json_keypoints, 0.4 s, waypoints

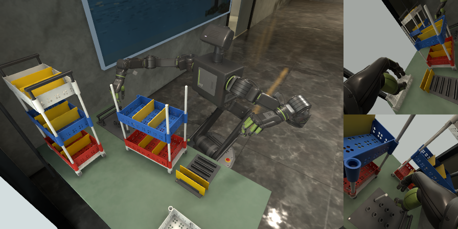R 581 -287 293, 1 -1 -100, 88 48 0, 25, tips 15 27 124, 23 67 126, 6 67 125, -10 40 66, -22 39 59. L 281 451 402, 35 -17 -92, -83 40 -39, 16, tips 15 -31 124, 24 -63 126, 6 -62 125, -10 -41 66, -21 -39 60. Base. Camera 876 738 1002, -43 -63 -64, -81 58 -2
{"right": {"points": [579.8, -286.7, 412.8, 560.9, -298.2, 292.7, 600.3, -276.5, 292.9], "thumb": [15.1, 26.9, 124.1], "index": [23.5, 66.9, 125.6], "middle": [6.2, 66.8, 124.7], "ring": [-9.8, 40.1, 66.3], "little": [-21.5, 38.9, 59.5]}, "left": {"points": [238.9, 471.6, 512.1, 266.0, 458.4, 394.5, 295.9, 443.8, 408.6], "thumb": [14.9, -31.3, 124.3], "index": [24.0, -62.7, 125.5], "middle": [6.0, -62.3, 125.3], "ring": [-9.8, -40.6, 66.2], "little": [-20.9, -39.4, 59.5]}, "base": [0.0, 0.0, 0.000]}

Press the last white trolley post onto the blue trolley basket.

{"right": {"points": [586.6, -274.3, 340.5, 567.8, -287.3, 220.6, 604.0, -260.7, 220.4], "thumb": [14.8, 26.4, 124.0], "index": [23.5, 66.8, 125.6], "middle": [6.1, 67.4, 124.9], "little": [-21.4, 38.8, 59.6]}, "left": {"points": [239.3, 471.8, 511.9, 266.3, 458.7, 394.3, 296.4, 443.9, 408.5], "thumb": [14.9, -30.8, 124.2], "index": [24.2, -63.5, 125.6], "middle": [6.0, -63.0, 125.4], "ring": [-9.8, -40.6, 66.3], "little": [-20.6, -39.5, 59.6]}}
